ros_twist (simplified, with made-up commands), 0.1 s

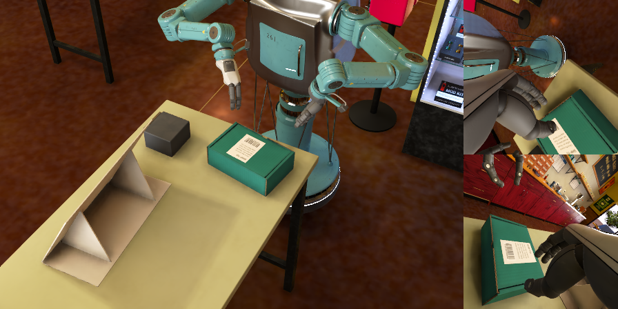R 513 60 184, 14 16 -98, 67 72 21, 41, tips 14 18 124, 22 74 126, 4 74 126. L 491 296 206, 53 -33 -78, 85 24 48, 32, tips 15 -23 124, 21 -70 126, 4 -71 125. Base. Camera 1659 935 1385, -56 -43 -71, -61 79 -1

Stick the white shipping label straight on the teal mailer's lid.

right_twist: {linear: {x: -0.017, y: -0.170, z: 0.030}, angular: {x: -0.15, y: 0.11, z: -0.07}}
right_gripper: {position: 0.041}
right_thumb: {thumb_x: 0.000, thumb_y: 0.000, thumb_z: 0.000}
right_index: {index_x: 0.000, index_y: 0.000, index_z: 0.000}
right_middle: {middle_x: 0.000, middle_y: 0.000, middle_z: 0.000}
left_twist: {linear: {x: 0.000, y: 0.000, z: 0.000}, angular: {x: 0.00, y: 0.00, z: 0.00}}
left_gripper: {position: 0.033}
left_thumb: {thumb_x: 0.000, thumb_y: 0.000, thumb_z: 0.000}
left_index: {index_x: 0.000, index_y: 0.000, index_z: 0.000}
left_middle: {middle_x: 0.000, middle_y: 0.000, middle_z: 0.000}
cmd_vel: {linear: {x: 0.000, y: 0.000}, angular: {z: 0.00}}
